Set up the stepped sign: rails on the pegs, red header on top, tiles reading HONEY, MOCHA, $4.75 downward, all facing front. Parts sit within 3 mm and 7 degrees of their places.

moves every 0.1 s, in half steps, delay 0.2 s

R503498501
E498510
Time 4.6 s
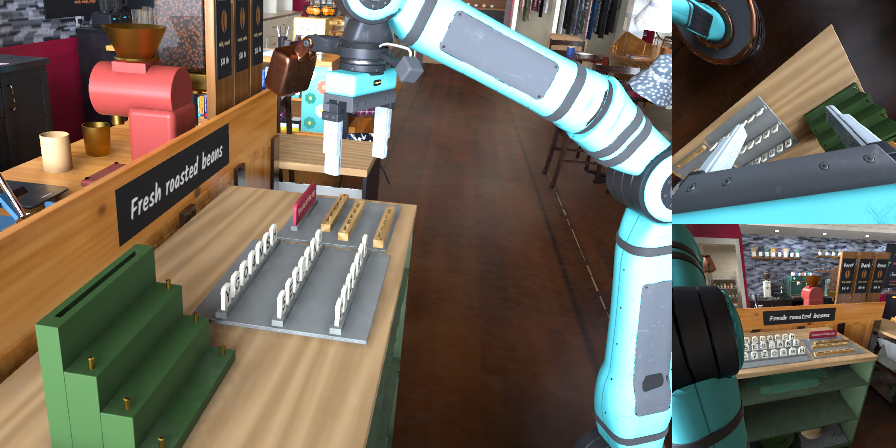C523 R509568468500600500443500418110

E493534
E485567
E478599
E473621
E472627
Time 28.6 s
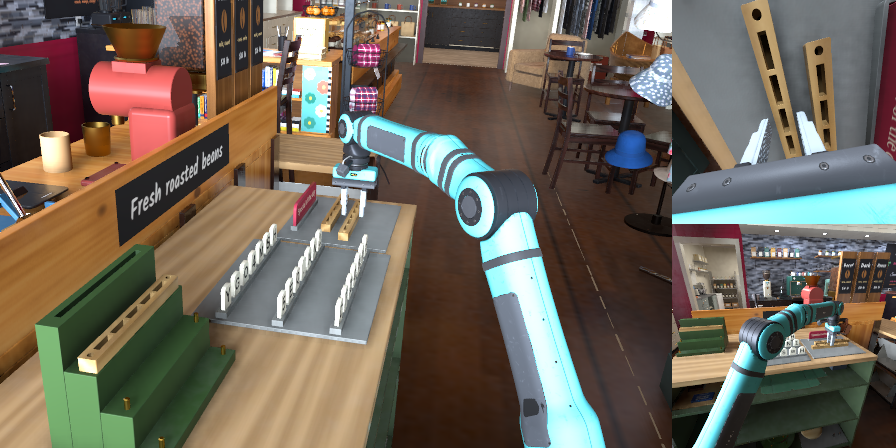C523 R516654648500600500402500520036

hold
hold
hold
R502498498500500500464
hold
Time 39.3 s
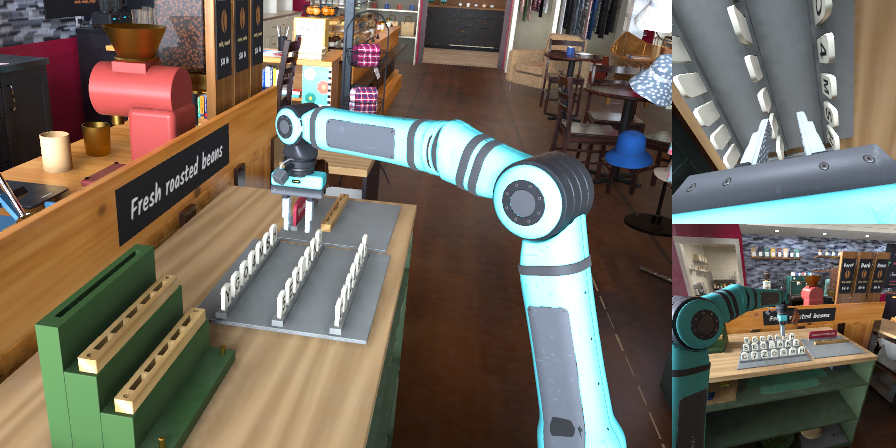C523 R483637579499600499402500519036

R536520644
R536520644
R536520644
R537520644502502500500
R538520644
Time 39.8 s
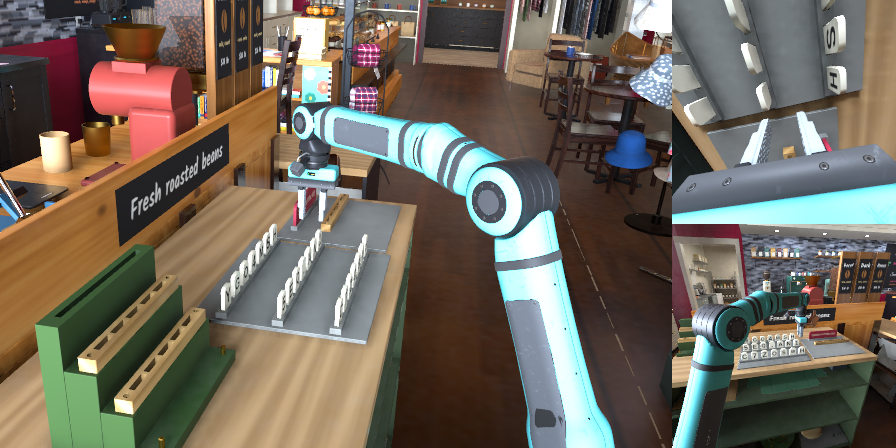C523 R490642609500600499402500519036

R537520641
R538522641
R538522639
R538522629
R536520617
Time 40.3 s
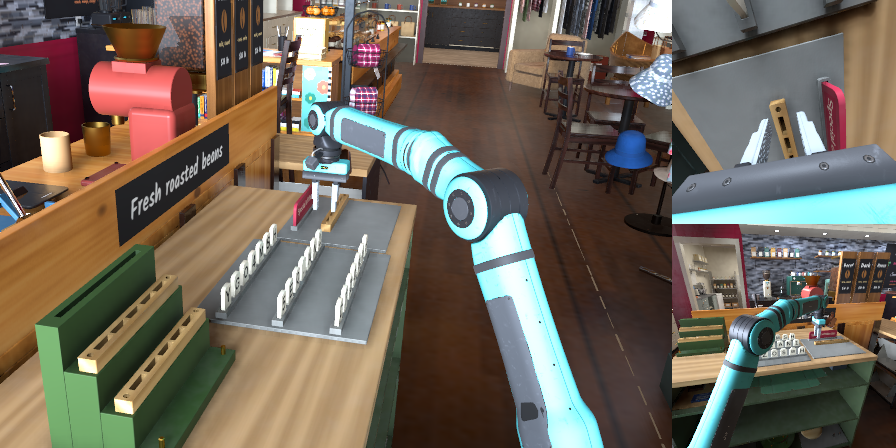C523 R498646638500600500402500520036

R530518590
R521514563
R513508536
hold
R503500505
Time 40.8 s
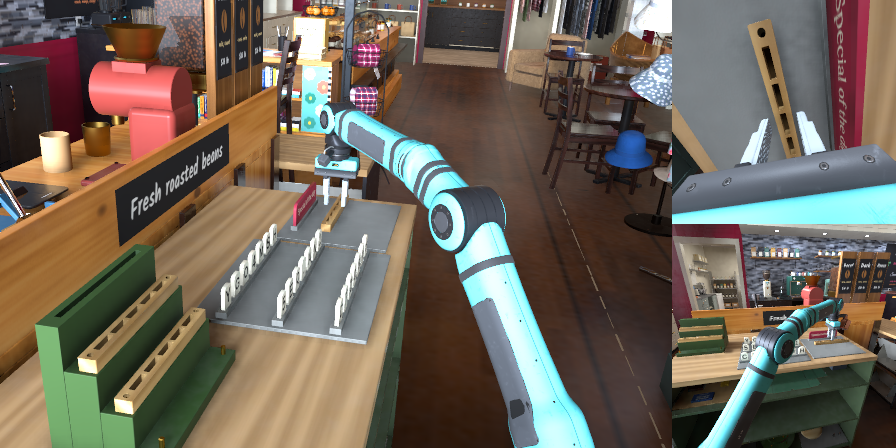C523 R504651660500600500402500520036

hold
hold
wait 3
R499496494
R496496493
hold
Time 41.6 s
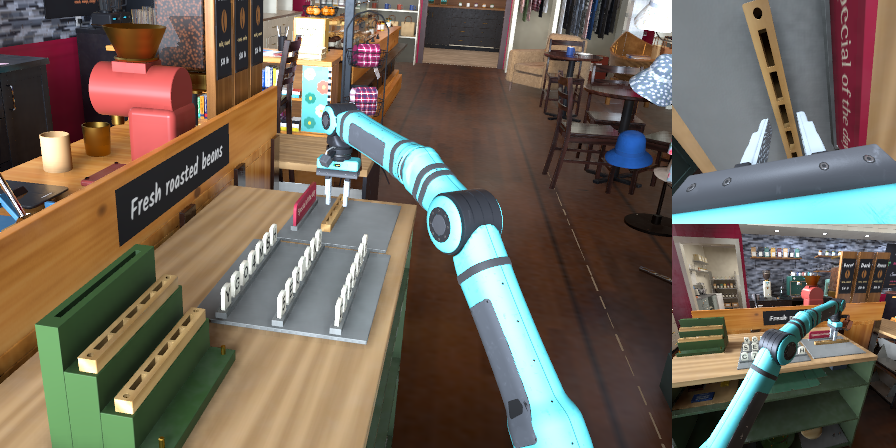C523 R505652662500600500402500520036

hold
hold
hold
R502506498
R502516498
R502524498
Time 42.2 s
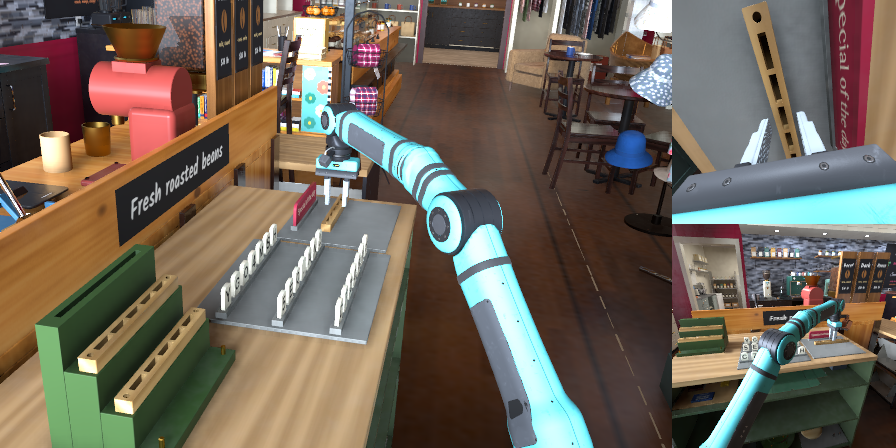C523 R504652662500600500402500520036

R502524498
R502518498
R502512498
hold
hold
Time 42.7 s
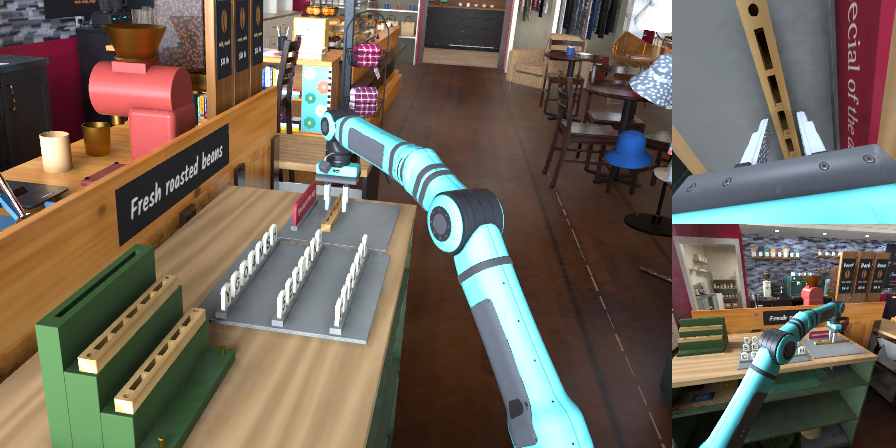C523 R504656662500600500402500520036

hold
R499496496500500500464
hold
hold
hold
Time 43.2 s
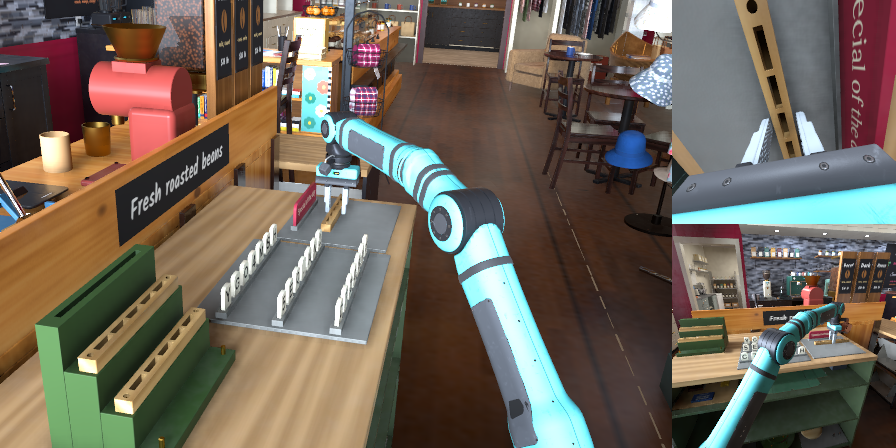C523 R504657662500600500402500520025

R502494498
R501480496
R500464488
R499442464
R495426436
R495422403
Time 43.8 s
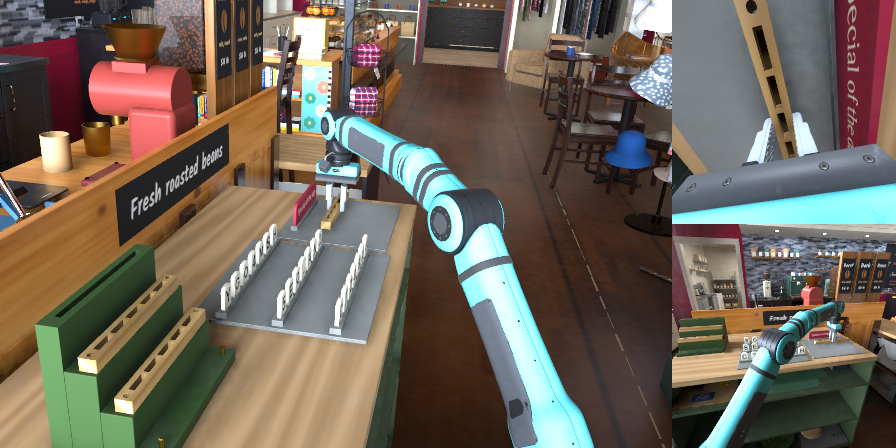C523 R504654661500600500402500520025

R492428379
R489442364
R485454356
R485462352
R484470350
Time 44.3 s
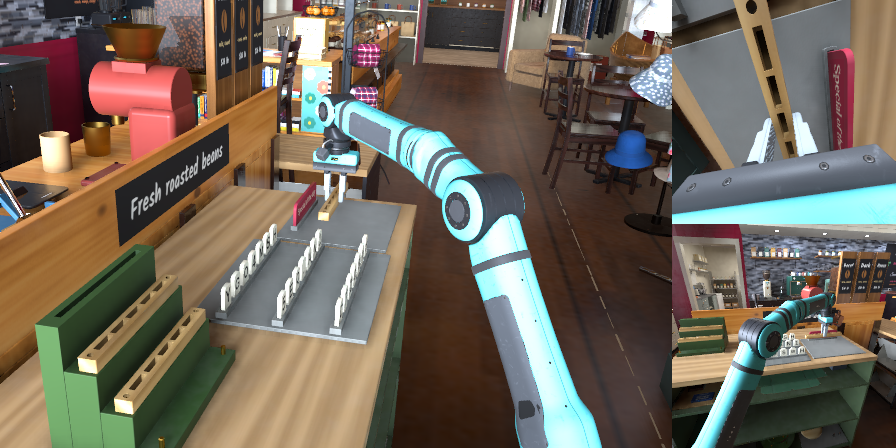C523 R502641641500600500402500520025

R484474350
R482478349
R482482349
R480486349
R478490349
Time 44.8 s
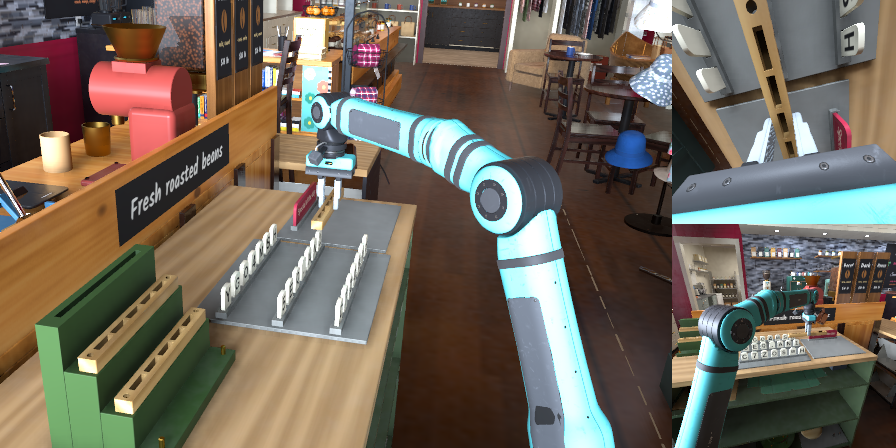C523 R499637612500600500402500520025

R476492350
R473494348
R473494348
R474496350498498500500
R472498351
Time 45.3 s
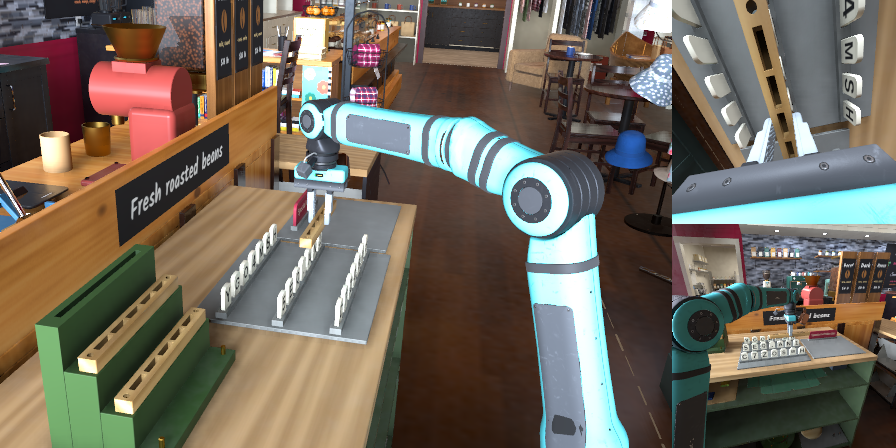C523 R494635582500600501402500520025

R470500351
R469500351
R467500352500500500500
R465502352
R463502352
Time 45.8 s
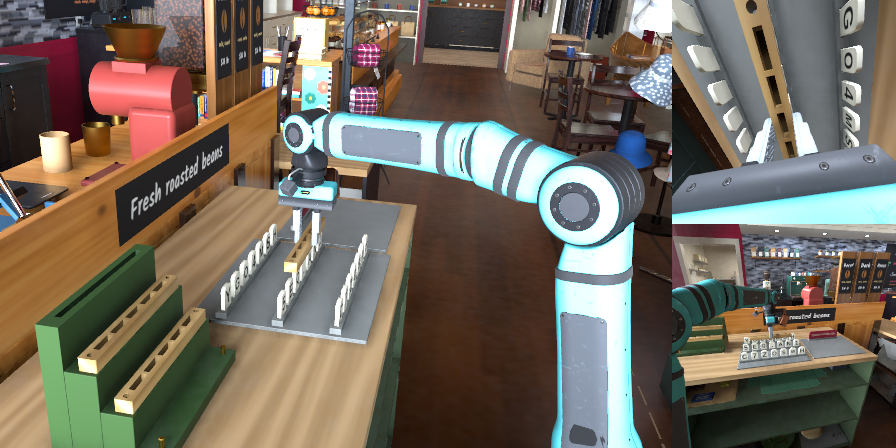C523 R488636553500600500402500519025

R463504352
R461504355
R459504355
R457504356
R455506356498498500500
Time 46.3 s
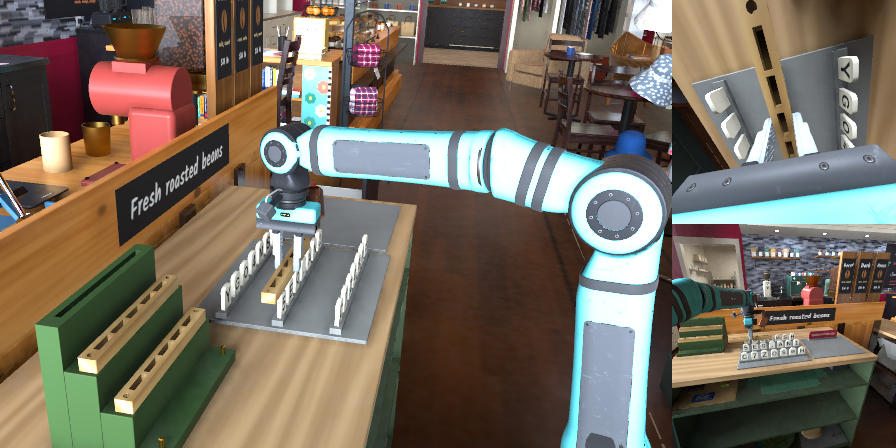C523 R480637524500600501402500519025

R453504356
R452504357
R450506357
R449508359
R445508360
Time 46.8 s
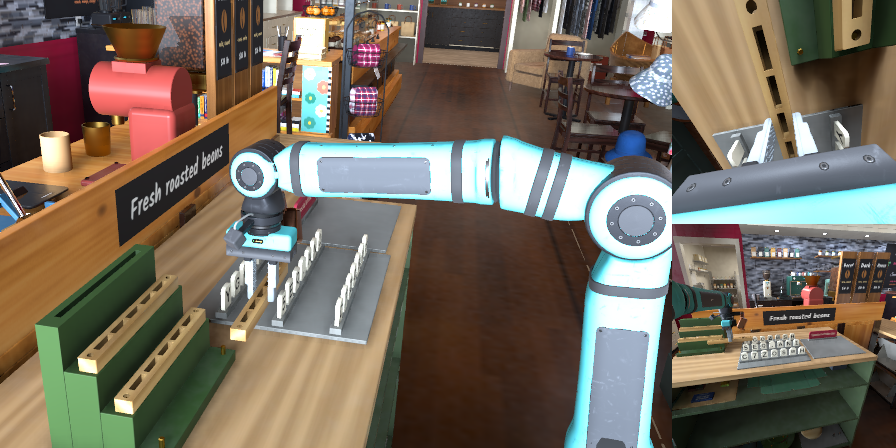C523 R471638495500600501402500518025

R443510360
R442512362
R442518366
R447526382
R453532401
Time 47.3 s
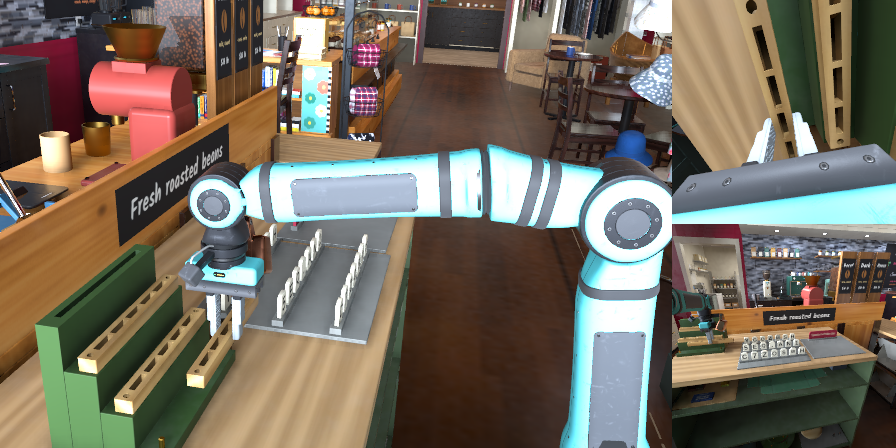C523 R460641468500600501402500518025

R467534433
R481532463
R493522485
hold
hold
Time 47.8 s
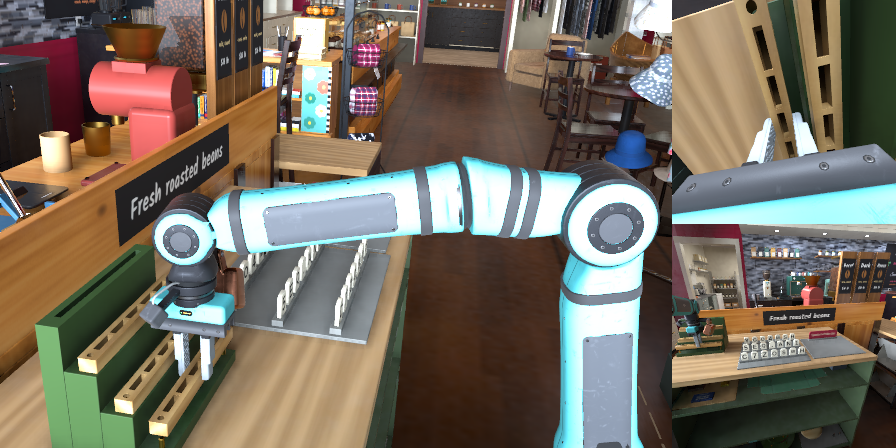C523 R453648452500600500402500518025

R502498500
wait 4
R505498503
hold
hold
hold
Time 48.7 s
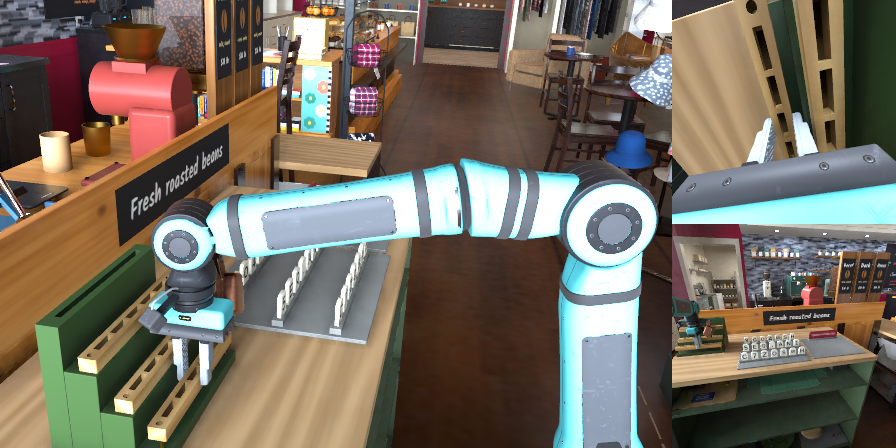C523 R452649451500600500402500518025

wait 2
R502498502
R504502501
R504506501
R504510501
R502512500
R502512500
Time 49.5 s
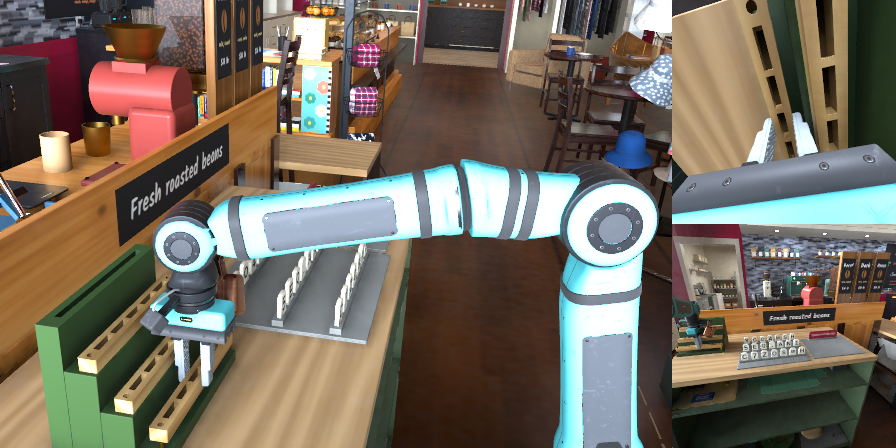C523 R453650452500600500402500518025

R502514500
R502514502
R502512502
R502508502
hold
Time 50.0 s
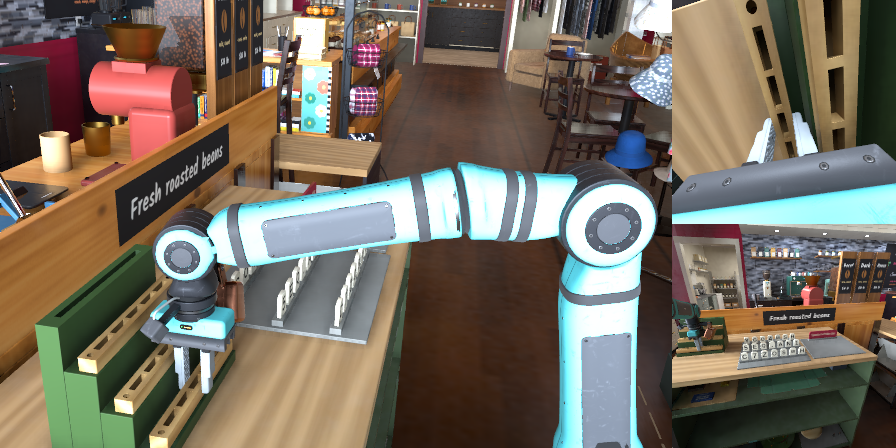C523 R453653452500600500402500518025

hold
hold
R504498499500500500510
R504498499500500500504
hold
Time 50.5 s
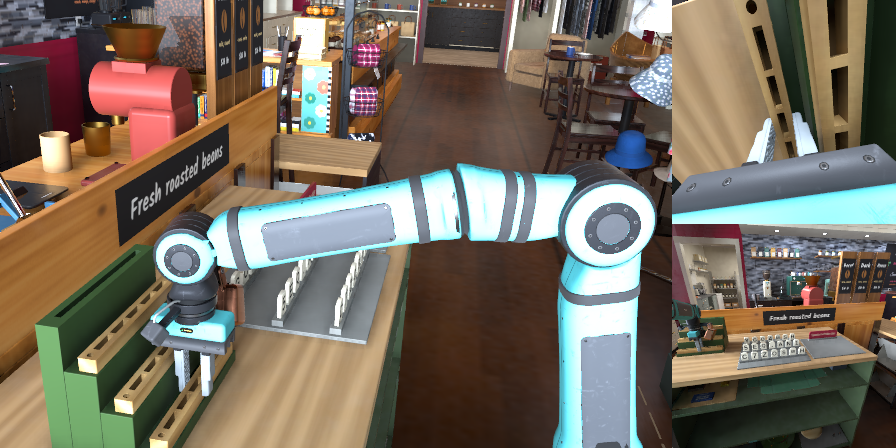C523 R453654452500600500402500518027

hold
R502492502
R502478502
R505464505
R514454520
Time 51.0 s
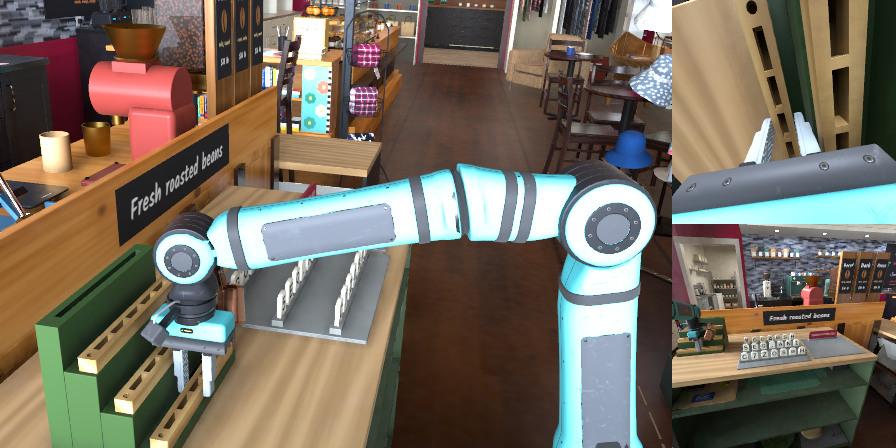C523 R453654452500600500402500518029

R526450542
R543456578
R554462606
R558472628
R558478638
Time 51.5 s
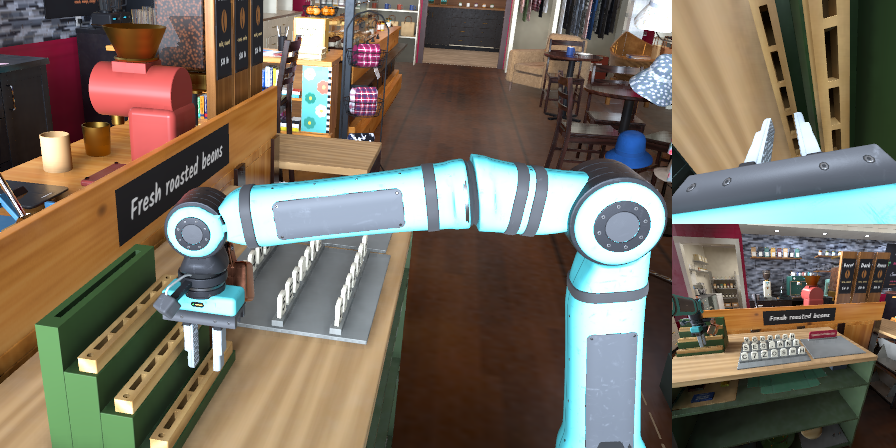C523 R457646459500600500402500518029

R555484644
R551486647
R547488648
R544490651
R540490651
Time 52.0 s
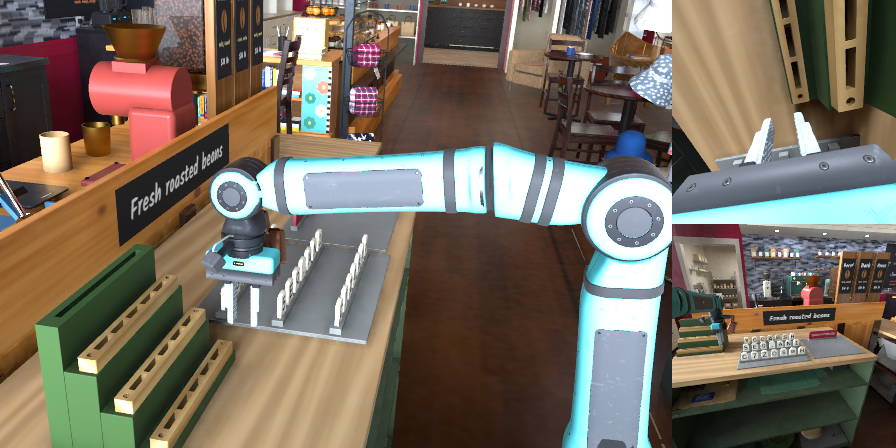C523 R467642487500600499402500518029

R536492652502502500493
R532492653
R530494653
R527492654
R525494654
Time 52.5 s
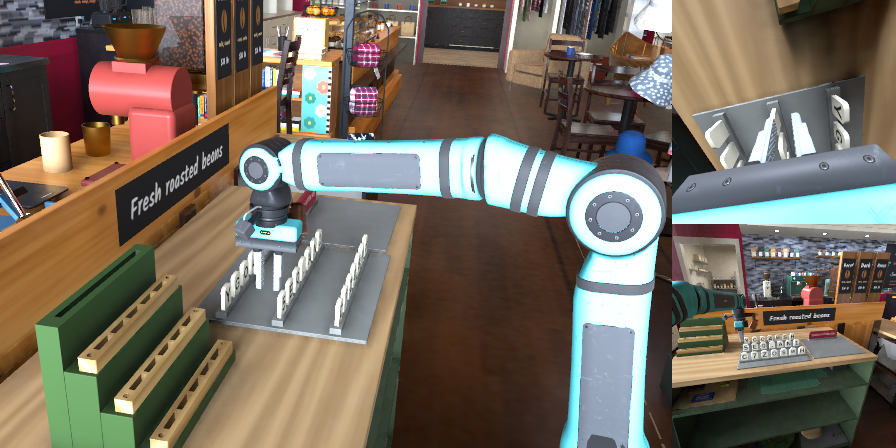C523 R474641517500600499402500519022

R521494655
R519494655
R516494656
R514494656
R511494655
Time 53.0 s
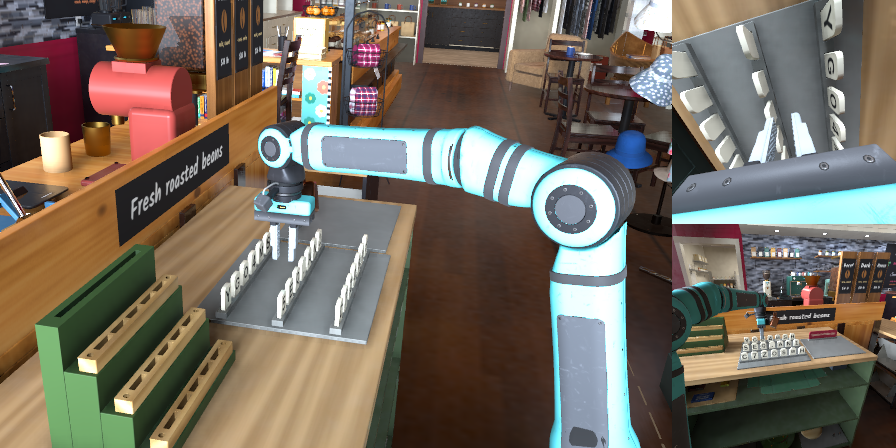C523 R478640547500600499402500519022

R511494655
R509494655
R507494655
R505496654
R505496654
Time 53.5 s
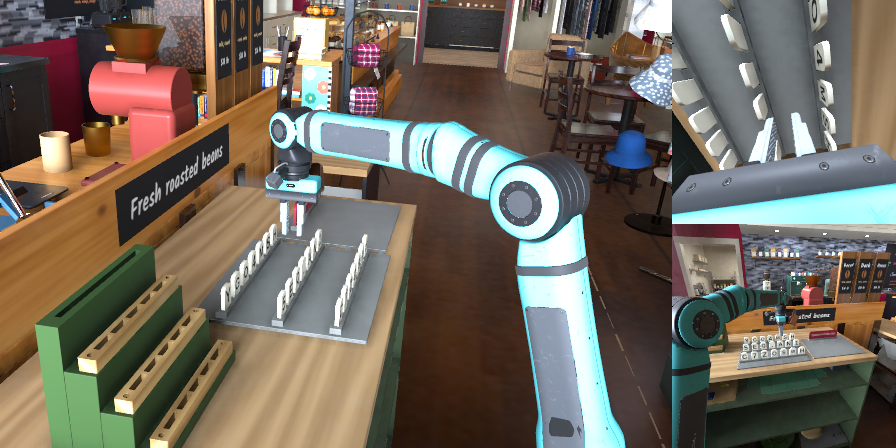C523 R480639578500600499402500519022

R505496652
R505496652502502500500
R505496652
R503496652
R502498653
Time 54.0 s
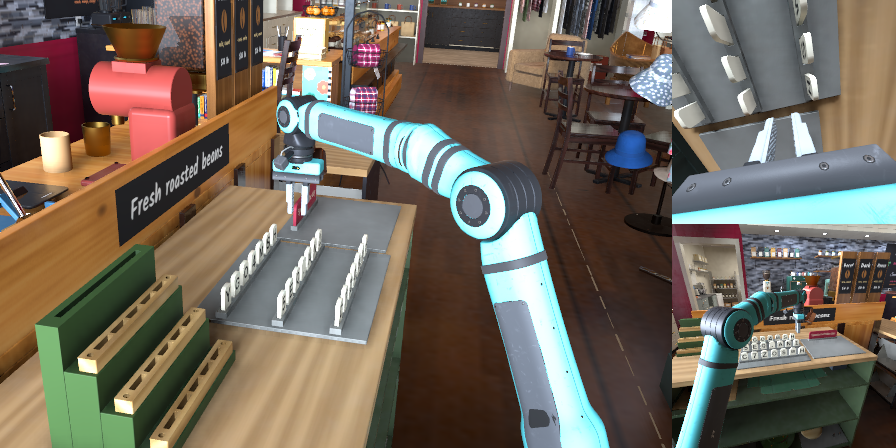C523 R481638609500600499402500519022

R503500648
R502502634
R503504616
R502506583
R503506555
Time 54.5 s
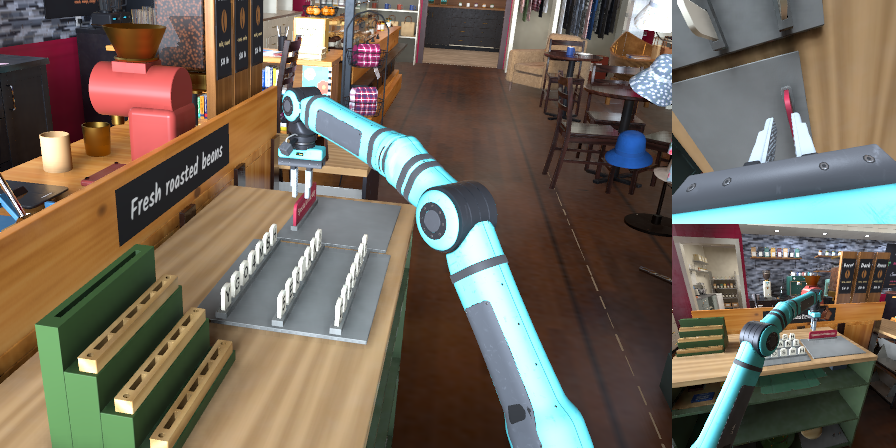C523 R481638639500600500402500520022

R501504526
R500500510
hold
hold
hold
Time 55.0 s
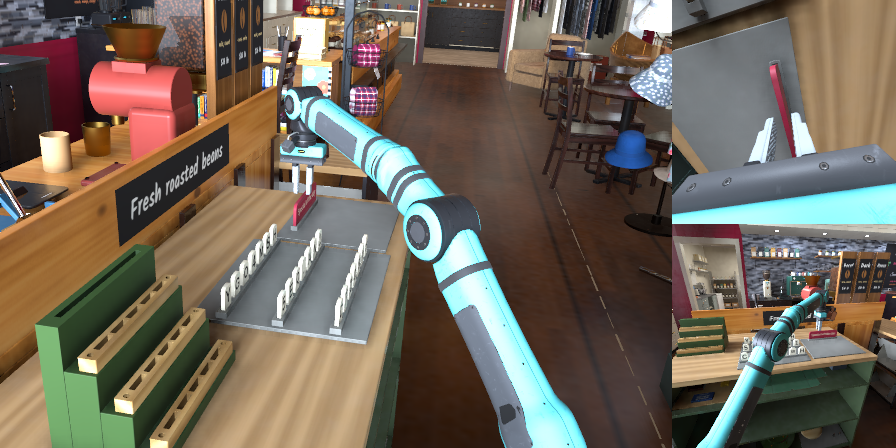C523 R482640648500600500402500520022

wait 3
R499496494
hold
hold
R499496496
hold
hold
R502510498
R502524498
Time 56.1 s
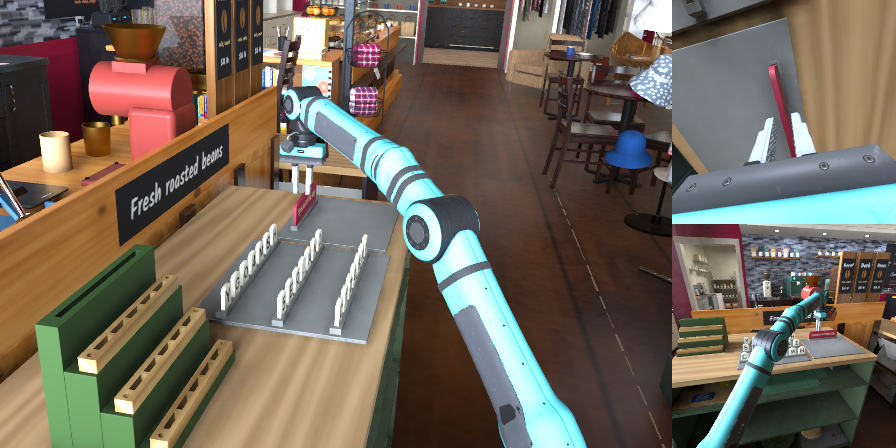C523 R481640648500600500402500520022

R502534498
R502536498
R502526498
R502516498
R501506496
